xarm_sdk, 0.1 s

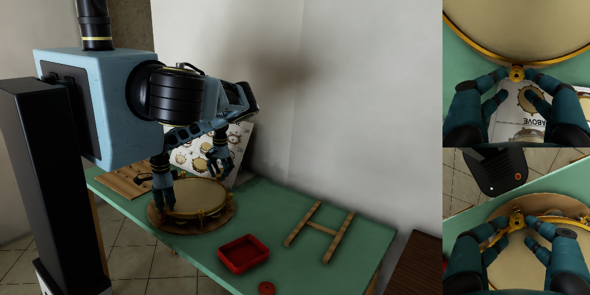R 236 70 80, -1 0 -100, 36 93 -1, 24, tips 18 -20 131, 19 20 131, -19 21 131, -19 -20 131. L 534 82 81, 0 -1 -100, -14 99 -1, 25, tips 19 20 131, 19 -21 131, -19 -20 131, -19 21 131. Base. Camera -268 -658 651, 68 62 -38, 67 -74 0
right.set_servo_cartesian([235.8, 70.1, 80.3, -179.7, -0.2, 158.6])
right.set_gripper_position(186)
right.move_thumb(18.4, -20.4, 131.0)
right.move_index(18.6, 20.2, 131.1)
right.move_middle(-18.6, 20.5, 131.2)
right.move_ring(-18.6, -19.8, 130.7)
left.set_servo_cartesian([534.4, 82.0, 81.2, -179.7, 0.0, -171.7])
left.set_gripper_position(189)
left.move_thumb(18.9, 20.2, 131.1)
left.move_index(18.6, -20.9, 131.5)
left.move_middle(-18.6, -20.2, 131.2)
left.move_ring(-18.6, 20.7, 130.9)
base.move(0.0, 0.0, 0.0)

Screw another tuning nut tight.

right.set_servo_cartesian([236.3, 70.4, 80.2, -179.8, -0.2, 159.3])
right.set_gripper_position(188)
right.move_thumb(18.4, -20.0, 130.8)
right.move_index(18.6, 20.0, 131.0)
right.move_middle(-18.6, 19.8, 131.1)
right.move_ring(-18.6, -20.1, 130.8)
left.set_servo_cartesian([534.9, 82.7, 81.8, -179.7, 0.0, -171.1])
left.set_gripper_position(188)
left.move_thumb(18.9, 20.7, 131.5)
left.move_index(18.6, -20.8, 131.5)
left.move_middle(-18.6, -20.4, 131.3)
left.move_ring(-18.6, 20.1, 130.8)
base.move(0.1, -0.2, 0.0)
